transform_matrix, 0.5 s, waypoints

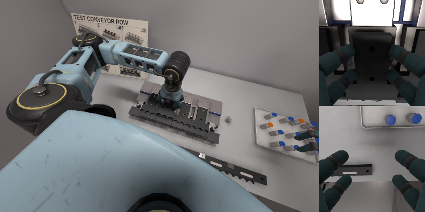R 381 -369 195, 0 0 -100, 20 -98 0, 56, tips 19 -36 131, 19 36 131, -19 36 131, -19 -36 131. L 330 114 104, 0 1 -100, 21 -98 -1, 37, tips 19 27 130, 19 -27 130, -19 -27 130, -19 27 130. Base. Camera 106 31 550, 38 23 -90, 52 -86 0
right matrix: 0.980 0.197 -0.001 0.381 0.197 -0.980 0.000 -0.369 -0.001 0.000 -1.000 0.195; gripper: 0.056; thumb: 0.019 -0.036 0.131; index: 0.019 0.036 0.131; middle: -0.019 0.036 0.131; ring: -0.019 -0.036 0.131
left matrix: 0.978 0.206 -0.004 0.330 0.206 -0.978 0.011 0.114 -0.002 -0.012 -1.000 0.104; gripper: 0.037; thumb: 0.019 0.027 0.130; index: 0.019 -0.027 0.130; middle: -0.019 -0.027 0.130; ring: -0.019 0.027 0.130
base: 0.000 0.000 0.000

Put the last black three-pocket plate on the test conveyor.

right index: 0.019 0.037 0.131; ring: -0.019 -0.037 0.131
left matrix: 0.979 0.206 -0.004 0.331 0.206 -0.978 0.010 0.114 -0.002 -0.011 -1.000 0.091; gripper: 0.022; thumb: 0.019 0.002 0.121; index: 0.019 0.011 0.113; middle: -0.019 0.012 0.111; ring: -0.019 -0.011 0.112
